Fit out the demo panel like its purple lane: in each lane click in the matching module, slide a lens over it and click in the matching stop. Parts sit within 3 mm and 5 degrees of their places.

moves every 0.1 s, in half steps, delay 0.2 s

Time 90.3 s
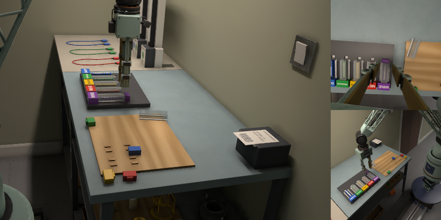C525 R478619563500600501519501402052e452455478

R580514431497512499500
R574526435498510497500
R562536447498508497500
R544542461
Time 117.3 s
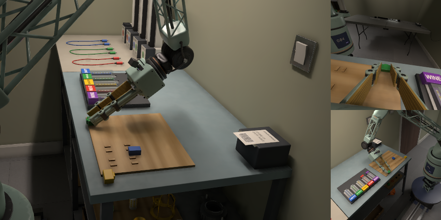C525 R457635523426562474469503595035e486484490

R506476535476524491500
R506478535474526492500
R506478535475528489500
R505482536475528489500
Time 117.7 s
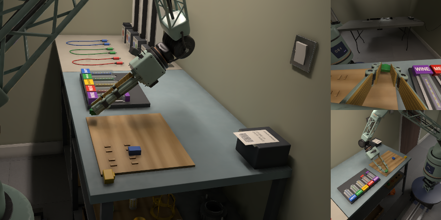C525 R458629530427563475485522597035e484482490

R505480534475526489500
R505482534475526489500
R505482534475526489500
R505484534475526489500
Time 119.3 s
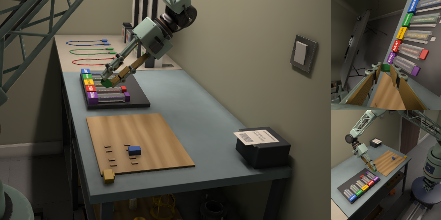C525 R463615559433570477561570536035e478484495

R504490523488514495500
R504492519494508497500
R501496511
hold
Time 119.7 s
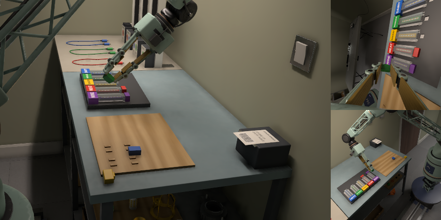C525 R464613564433571477567570522035e477486496

R500500500
hold
hold
hold
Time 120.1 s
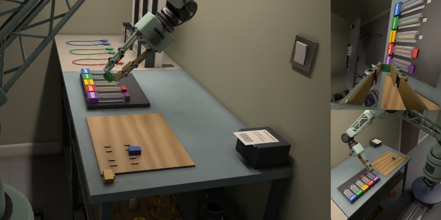C525 R465612565433571478568570522035e477486496

B504501500
B515505500
B527509500
B530510500
B521508500
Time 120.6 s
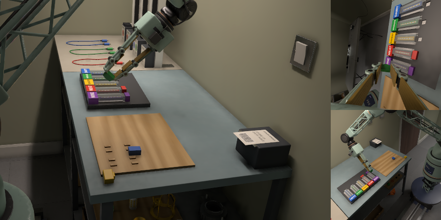C525 R463612570433571479568570522035e476486501

hold
hold
R502498499
hold
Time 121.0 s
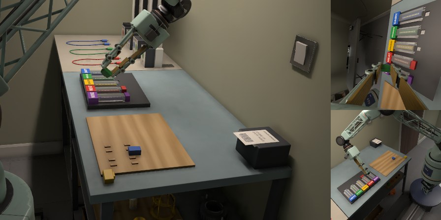C525 R461613576434571477568570522035e473487508

hold
hold
R501502511496506498500
R504504523491512496500
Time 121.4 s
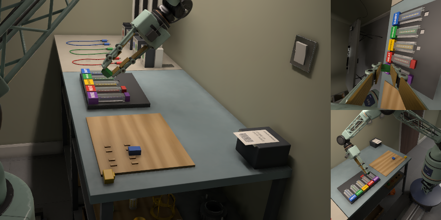C525 R461612576433571478568570522035e474486507

R506506531485518495500
R506508535483524494500
R506508535481528490500
R506508535479530491500
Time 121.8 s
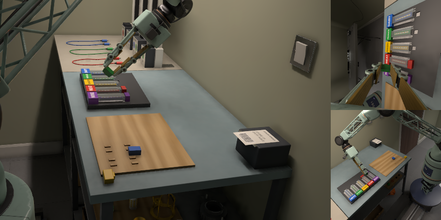C525 R462613582434572478572569506035e474490510

R505506536478530490500
R506508535478532490500
R505508534478532490500
R505508534481530490500
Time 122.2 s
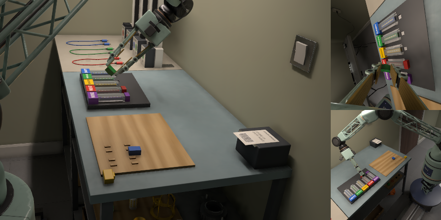C525 R463615589435573480576562479035e474495513

R505510534481530490500
R505510534478530490500
R506510535478530490500
R506510535479530491500
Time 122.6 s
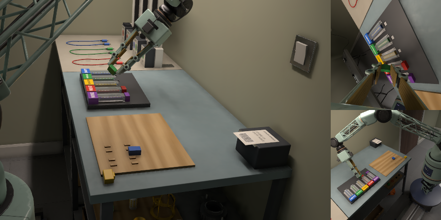C525 R465617596436575482572551453035e474500516

R505512534479530491500
R505512534479532491500
R505512534480530489500
R505514534480530489500
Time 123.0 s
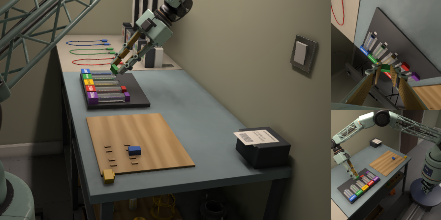C525 R466619604437576483562536430035e474507520

R504514535478530490500
R506516535478530490500
R507518537479530491500
R506520535479530491500
